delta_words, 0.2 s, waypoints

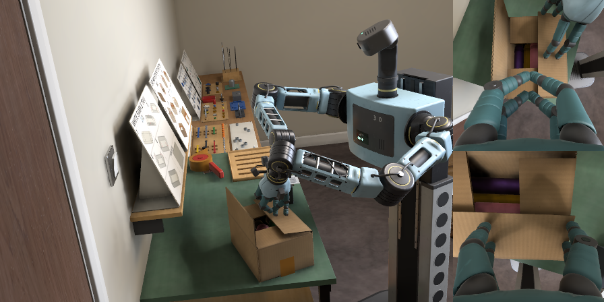R 64 809 1530, -22 97 -9, -36 0 93, 112, tips 19 -66 131, 19 67 131, -19 67 131, -19 -67 131. L 52 725 1367, -17 86 47, 95 1 32, 0, tips 19 7 129, 19 -4 129, -19 -5 129, -19 5 129. Base. Camera 1756, -4 37 93, 99 11 0

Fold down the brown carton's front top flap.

R down 3 tipaway 0 close 1t500500500i500499500m500499501r500501500 L left 30 up 24 near 11 tipnear 2 tipleft 6t500500500i500501499m500501499r500498499 B500500500
